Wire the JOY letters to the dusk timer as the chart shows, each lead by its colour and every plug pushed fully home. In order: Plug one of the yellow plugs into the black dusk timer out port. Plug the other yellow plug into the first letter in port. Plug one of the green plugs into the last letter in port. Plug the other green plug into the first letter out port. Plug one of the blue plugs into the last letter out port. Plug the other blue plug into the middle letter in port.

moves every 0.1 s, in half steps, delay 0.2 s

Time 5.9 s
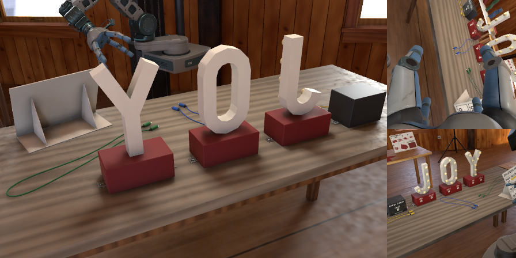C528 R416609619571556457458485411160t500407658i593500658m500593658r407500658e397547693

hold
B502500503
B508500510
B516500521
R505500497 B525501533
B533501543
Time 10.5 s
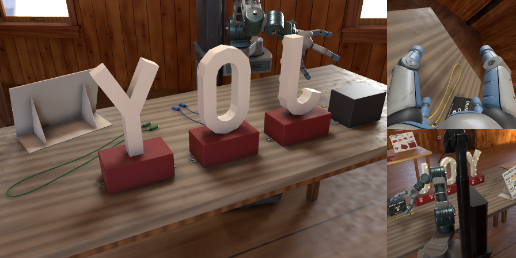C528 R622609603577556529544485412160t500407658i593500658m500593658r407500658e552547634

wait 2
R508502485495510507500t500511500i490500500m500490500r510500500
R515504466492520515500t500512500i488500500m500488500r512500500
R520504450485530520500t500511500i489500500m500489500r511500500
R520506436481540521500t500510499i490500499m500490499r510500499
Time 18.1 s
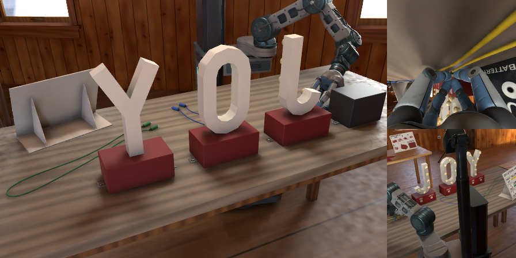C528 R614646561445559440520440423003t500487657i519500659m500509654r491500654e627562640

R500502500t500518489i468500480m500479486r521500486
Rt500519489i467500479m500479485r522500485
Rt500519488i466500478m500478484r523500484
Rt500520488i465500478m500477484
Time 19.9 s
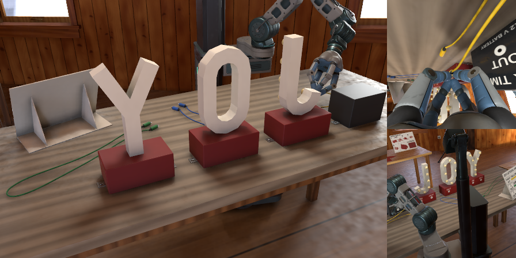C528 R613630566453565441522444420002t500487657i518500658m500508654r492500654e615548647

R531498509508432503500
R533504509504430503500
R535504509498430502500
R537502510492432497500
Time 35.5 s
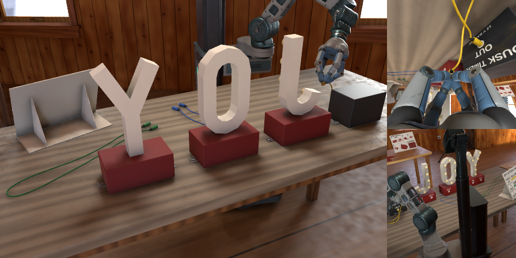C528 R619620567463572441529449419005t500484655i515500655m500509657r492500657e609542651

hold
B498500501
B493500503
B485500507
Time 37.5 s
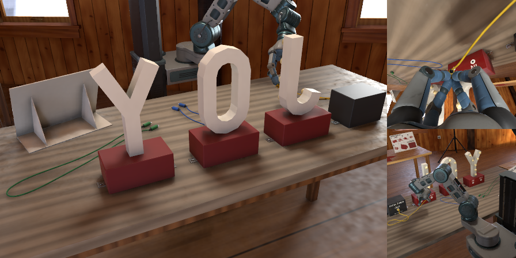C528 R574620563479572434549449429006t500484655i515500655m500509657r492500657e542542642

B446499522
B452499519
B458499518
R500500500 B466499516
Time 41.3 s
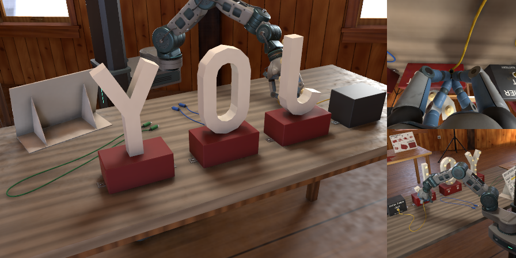C528 R586634548527580446588457481006t500484655i515500655m500509657r492500657e514552618

R503506495
R501502498
hold
hold
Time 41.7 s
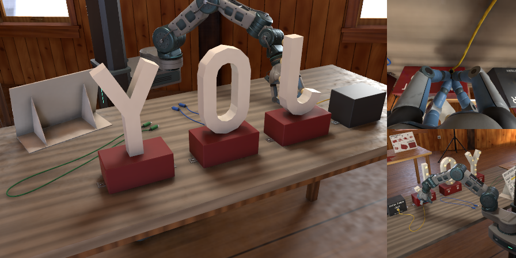C528 R587638545526581448589458480006t500484655i515500655m500509657r492500657e516555616

R501498498
R500498496
R501498494
R503500495
R502500497
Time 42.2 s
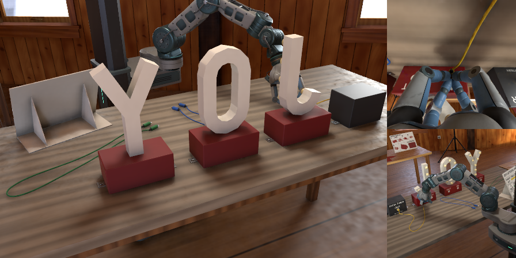C528 R587637545526581448589458480006t500484655i515500655m500509657r492500657e516555615

R502500497
R500498496
R502500497
R502498497497500498500
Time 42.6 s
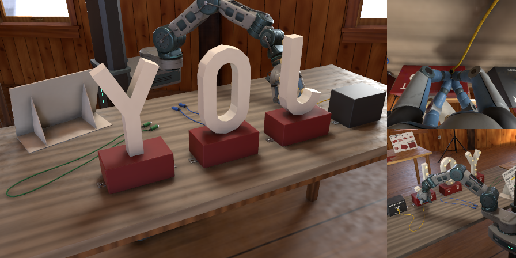C528 R587637544526581448589458480006t500484655i515500655m500509657r492500657e517555615

R500500496495500497500
R500498496495500497500t500512493i481500488m500474482r526500482
R501498494494500499500t500515492i477500485m500470478r530500478
R501498494494500499500t500518490i473500481m500466474r534500474
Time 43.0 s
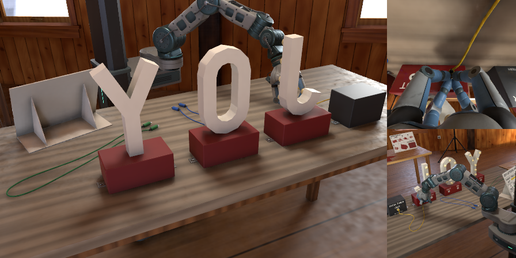C528 R588637543527580447588457481006t500484655i515500655m500509657r492500657e517555615

R501498491493500496500t500521487i469500477m500463469r537500469
R501498491493500496500t500523485i466500473m500460465r540500464
R502498489493502496500t500525484i464500471m500459463r541500462
R501498487
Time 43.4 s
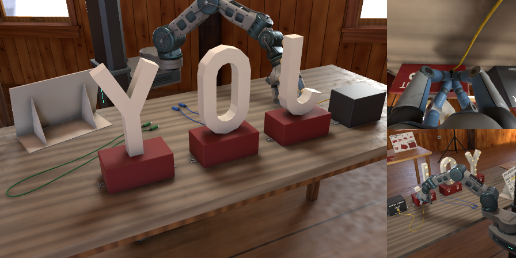C528 R588637543528578444588456482005t500484655i515500655m500509657r492500657e517555616

R500496484495500497500
R501496482497500498500
R503496479
R504496477
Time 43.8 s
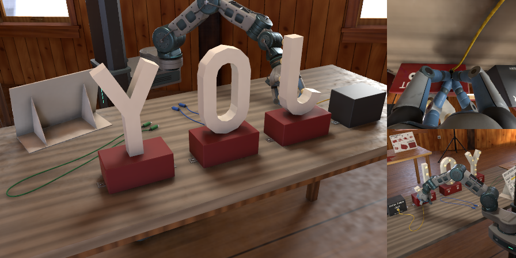C528 R588638543529577442587454483005t500484655i515500655m500509657r493500657e517555616

R502496478
R502496478
R503496476
hold
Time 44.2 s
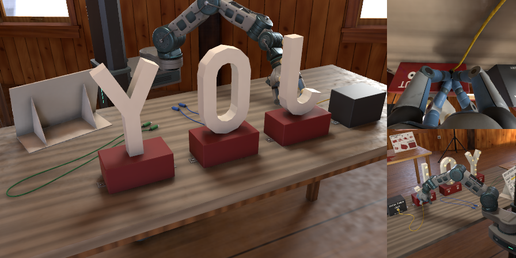C528 R588637542529577443587455483005t500484655i515500655m500508657r493500657e517556615

hold
R500496484
R501498491
R499498497
R499500502
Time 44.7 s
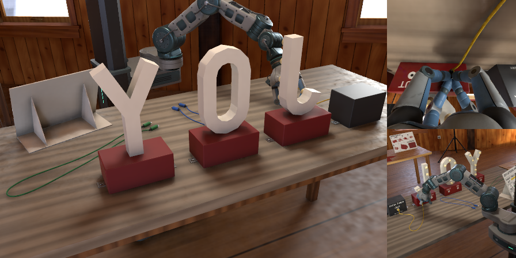C528 R588637542529577443587454483005t500484655i515500655m500508656r493500656e517556615

R498500503
R498498503e494504499
R499498497e496506495
R501496491t500524484r540500463
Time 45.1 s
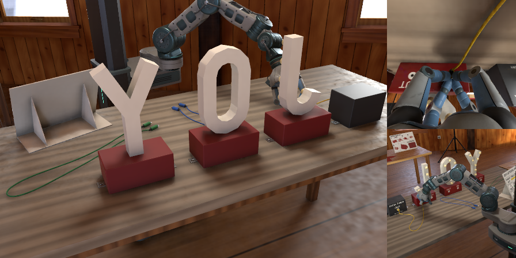C528 R588638542529575441587453483005t500485655i515500655m500508657r493500657e517555616

R502496489t500518489i472500480m500469475r530500475
R501496491t500506498i489500495m500492493r508500493
Rt500497502i503500502m500509500r490500500
Rt500495503i505500503m500511501r488500501
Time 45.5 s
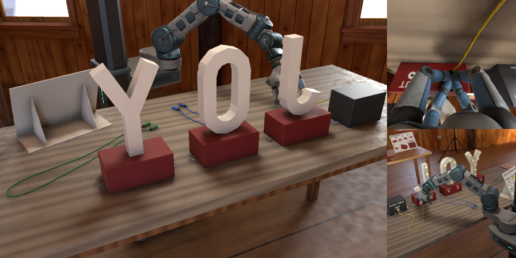C528 R588638542529576442587454483005t500484655i515500655m500509656r492500656e517556615

R501496491t500495503i506500503
Rt500496502i506500502m500509503r489500503
R500498493m500510504r488500504
R500496496i501500500m500512505r486500506
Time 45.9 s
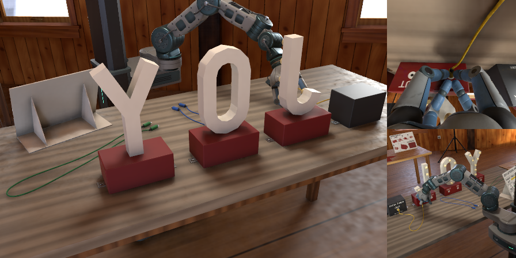C528 R588637542529576442587454483013t500480657i519500657m500512654r489500654e517556615

R500496496t500501499i499500499m500513505r485500506
R500496496m500513505r485500506
R499496497i498500500m500513505r485500506
R497494501t500494500i506500500m500520504r478500505
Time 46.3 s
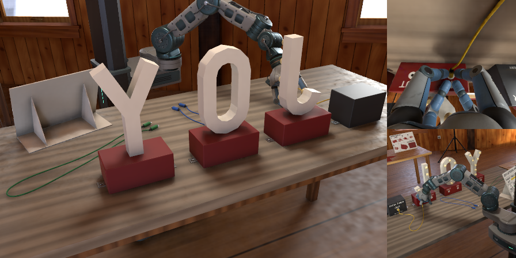C528 R588637543529576442587454484018t500479658i521500657m500516655r485500655e516556616

R495490509t500493500m500521504r476500505
R492484514m500519503r477500504
R489474519m500514502
R487464522m500507500
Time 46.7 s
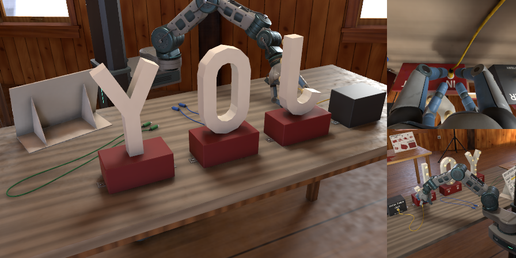C528 R587636545529576442587454484037t500474657i525500657m500530658r471500658e516554617

R488454528m500494498r495500500
R491452530m500489498r509500498
R493458524m500489498r513500497
R493468515r512500498
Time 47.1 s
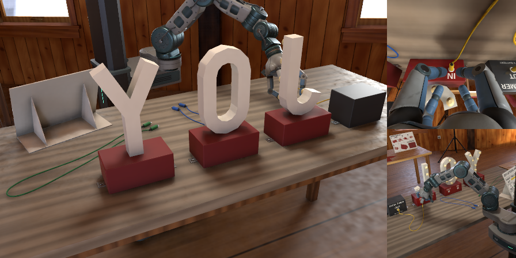C528 R584628550530575441587453483044t500473657i527500657m500536659r459500660e511548620

R496482507
hold
Rm500499500
Rr501500500
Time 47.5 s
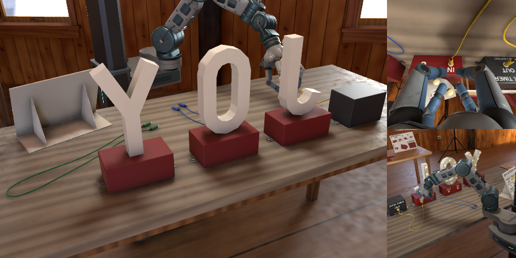C528 R583622553529575441587453483036t500473657i527500657m500528657r472500658e508545623

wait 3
R508498507500488500500
R517498515502476501500
R525498524502464501500
R532498533503454499500
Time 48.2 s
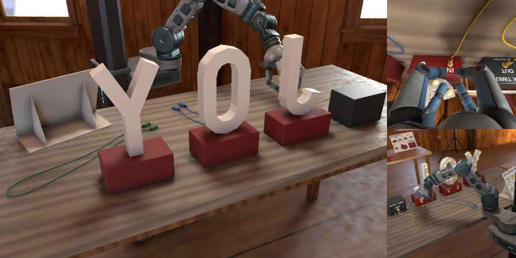C528 R584623553531576442587453486035t500473657i527500657m500527657r473500658e508544623

R534496544504444498500
R534496553504438498500
R528498561505434496500
R525500567506434494500
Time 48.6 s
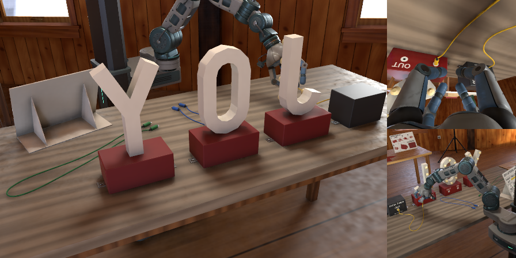C528 R591622560547576456588454513035t500473657i527500657m500527657r473500658e503543621

R518502571506434494500e471512466
R513504575506434494500
R504504570506442494500
R501504561506450494500
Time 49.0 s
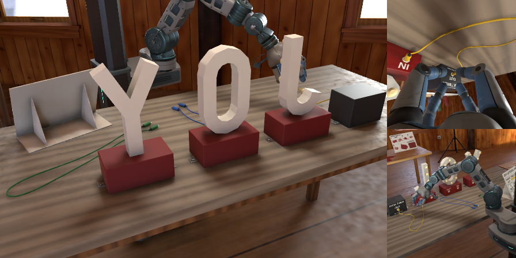C528 R597622575563576484571451550035t500473657i527500657m500527657r473500658e497543615

R499504548506460494500
R498502534503472495500
R499502518502484497500
hold
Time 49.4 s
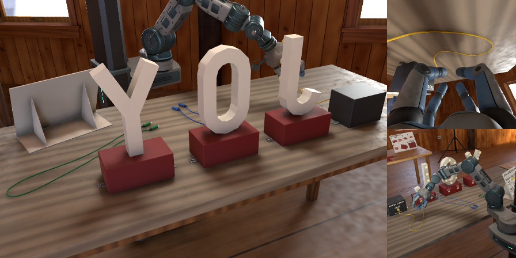C528 R597623588567574508550447569035t500473657i527500657m500527657r473500658e496546610

R500500500
hold
R501500503 B499500499
B495500497
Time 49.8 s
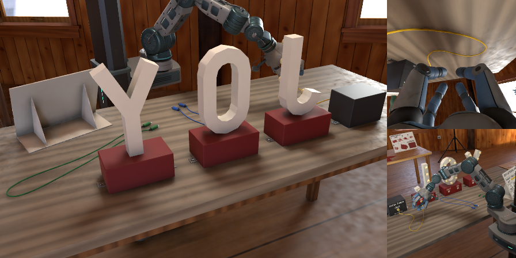C528 R597623591567572516542445573035t500473657i527500657m500527657r473500658e496547609

B487500493
B478500489
B469500484
B461501480
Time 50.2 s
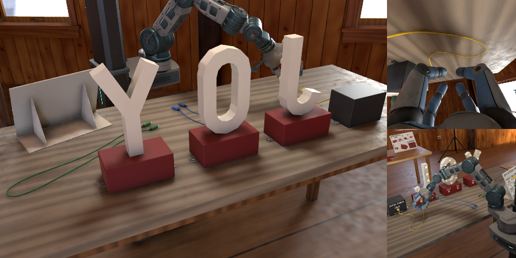C528 R596623590567572515542445572035t500473657i527500657m500527657r473500658e493547607

B454501476
R496498498 B447501473
B441502471
B436502468
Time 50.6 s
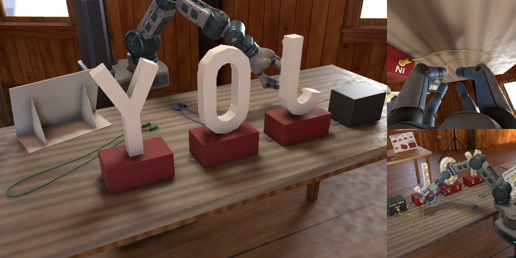C528 R576623571568572511547445570035t500473657i527500657m500527657r473500658e476547595

B433502468
R500500500 B431502467
B430502465
B431502466
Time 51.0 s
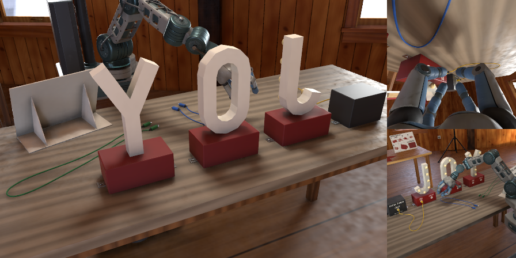C528 R547623548569572506552445566035t500473657i527500657m500527657r473500658e445547578

B433502467
B436502468
B440502470
B445502473
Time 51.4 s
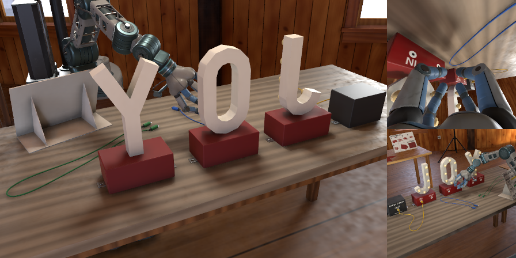C528 R503623519569572498559445559035t500473657i527500657m500527657r473500658e410547563

R501500502 B452501477
B459501482
R506500503 B467501485
B476501488
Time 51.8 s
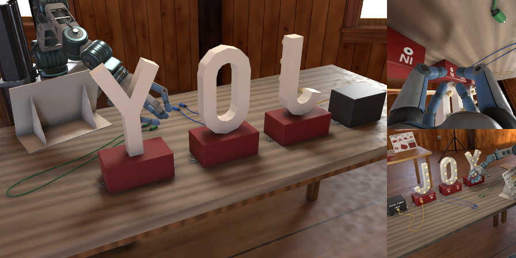C528 R469623502569572492564445554035t500473657i527500657m500527657r473500658e380547553

B485500493
hold
hold
hold
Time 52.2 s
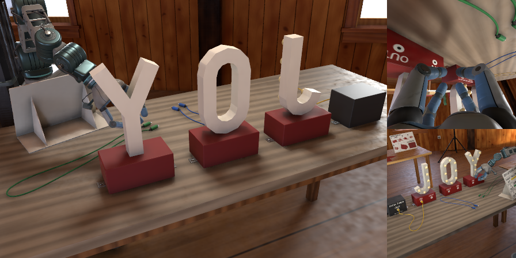C528 R453623496568572489566445551035t500473657i527500657m500527657r473500658e366547550

hold
R498500500
hold
hold
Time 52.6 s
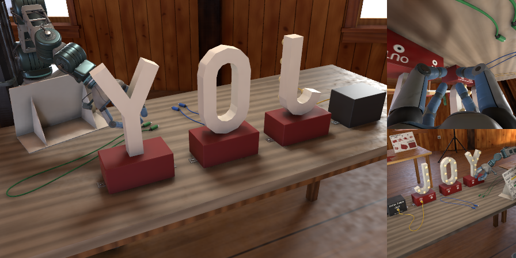C528 R454623496568572489566445552035t500473657i527500657m500527657r473500658e366547550

hold
E509500
E532500
E564500
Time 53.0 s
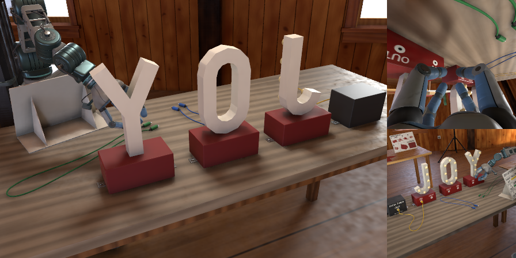C528 R453623496568572489566445551035t500473657i527500657m500527657r473500658e366547550

E592500
E604500
E596500
E569500
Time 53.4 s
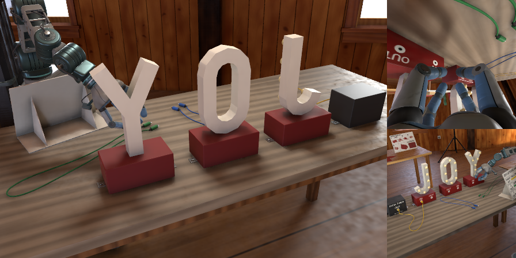C528 R453623496568572489566445551035t500473657i527500657m500527657r473500658e366547550

hold
hold
hold
hold
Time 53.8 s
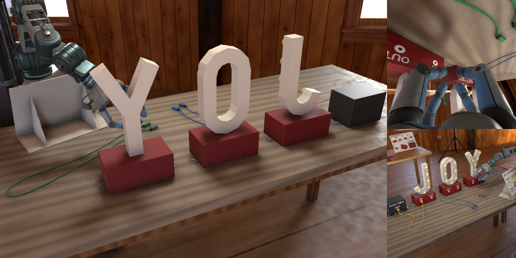C528 R453623496568572489566445551035t500473657i527500657m500527657r473500658e366547550

hold
hold
R500500503500498500500
R505504515500488500500
R509508529503474500500
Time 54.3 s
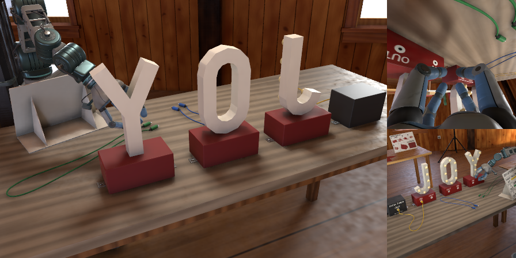C528 R453623496568572489566445552035t500473657i527500657m500527657r473500658e366547550

R515514546503460500500
R517516559503450500500
R520518571500438500500
R518520578499432499500
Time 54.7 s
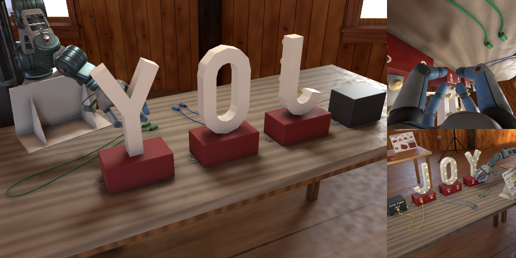C528 R455625502569572502557445561035t500473657i527500657m500527657r473500658e367550547

R517522583494430497500
R516520581493430496500
R512518570491436498500
R509516556490446499500
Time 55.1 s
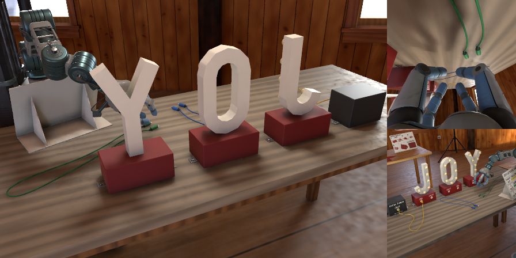C528 R459629521560573534517447583035t500473657i527500657m500527657r473500658e374559540

R507510544490460499500
R505506531493472499500
R501504517497484500500
hold
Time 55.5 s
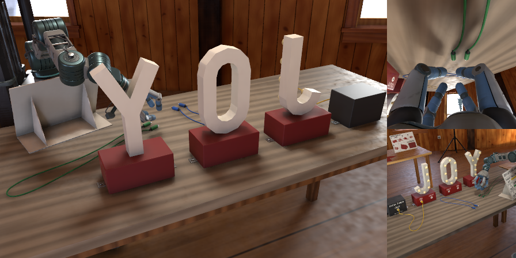C528 R460632532546575548486453587035t500473657i527500657m500527657r473500658e384566538

hold
hold
hold
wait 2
R501500501
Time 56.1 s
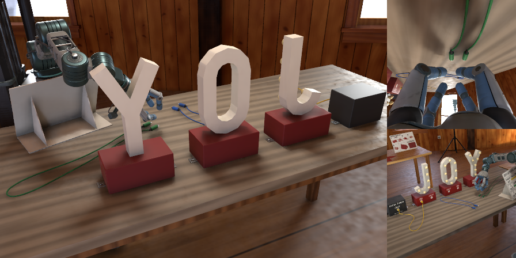C528 R460633533543575549482454587035t500473657i527500657m500527657r473500658e386568538

R501498501
hold
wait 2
R500510500503500497500
R499520501504500496500
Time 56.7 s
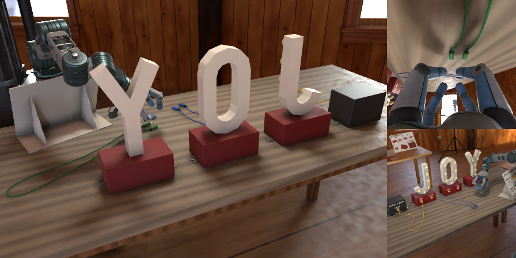C528 R460632533543575549482454587035t500473657i527500657m500527657r473500658e386567538

R499524501505500494500
R500524500504498496500
R501524499504500498500
R500524500504500498500
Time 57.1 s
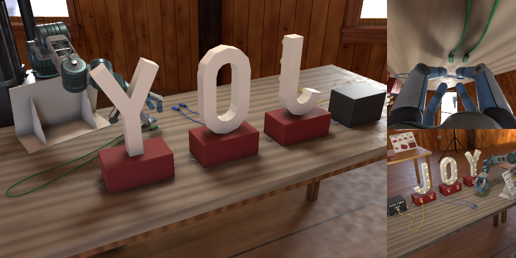C528 R460636534546572552480451585035t500473657i527500657m500527657r473500658e386570537

R499524501
R499524499
R500522500
R500518500
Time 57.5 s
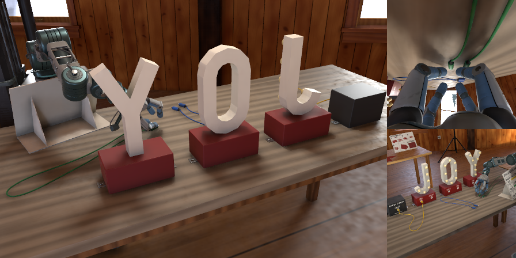C528 R460641534546571553480450584035t500473657i527500657m500527657r473500658e386573535

R500516500e497514497
R500514500
R500508500
R500504500500500500500
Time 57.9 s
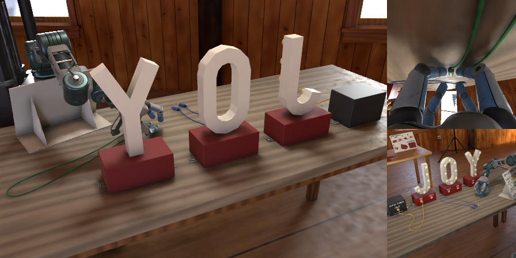C528 R460645534546571553480450584035t500473657i527500657m500527657r473500658e386576535

Rt500499501
Rt500498501i502500501
R500504500500500500500
Ri503500501
Rt500497501
Rt500503501i498500501m500496500r506500500
Ri497500501
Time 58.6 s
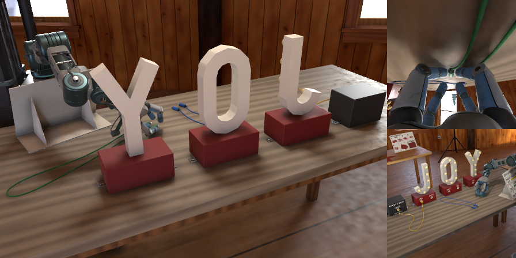C528 R460645533547571553479450584034t500474657i526500657m500527657r473500658e385576535

Rt500504501i497500501m500495501r506500500
Rt500505500i496500500m500495500r506500499
Rt500505500i496500500m500495500r506500500
Rt500501500i501500500m500494500r505500500
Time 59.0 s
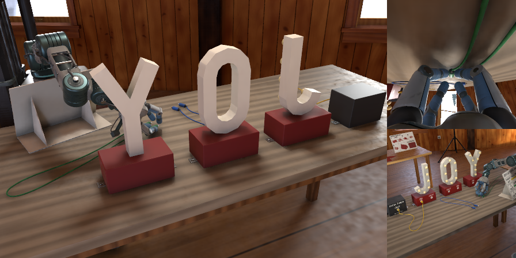C528 R460646533546571553479450584025t500479658i522500657m500523658r479500658e385577535

Ri501500500m500495500r505500500
Rm500495500r505500500
Rm500494500r505500500
Rm500494500r505500500
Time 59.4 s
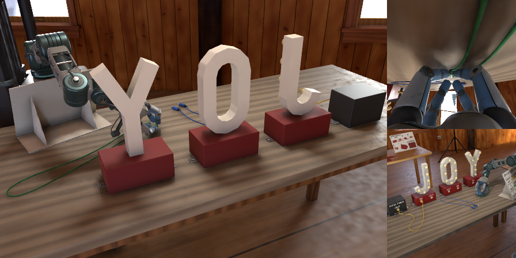C528 R460646533546571553479450584017t500480658i521500657m500516658r485500658e386577535

Rm500494500r505500500
Rm500494499r506500499
Rt500506497i493500497m500491495r509500495
Rt500518490i475500486m500474482r526500482
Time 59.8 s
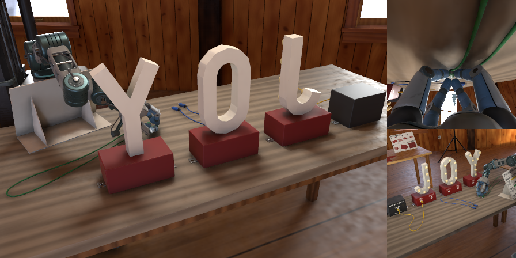C528 R460646533546571553479450584013t500480658i521500657m500512659r489500658e386577535

Rt500528483i461500473m500460467r539500467
Rt500527483i461500471m500460465r539500465
Rt500520488i469500479m500467474r532500474
Rt500513493i479500488m500474482r525500483
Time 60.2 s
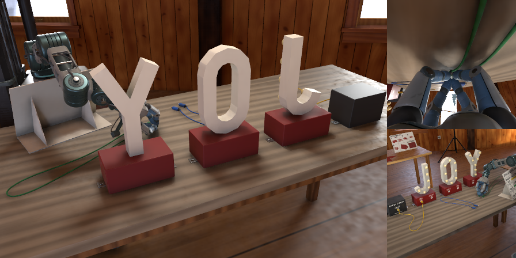C528 R460646533546571553479450584005t500485655i518500656m500509657r493500657e386577535

Rt500509495i483500491m500479486r520500487
Rt500511494i481500489m500476484r522500485
Rt500514492i477500486m500472480r527500481
Rt500517490i473500482m500468476r531500477
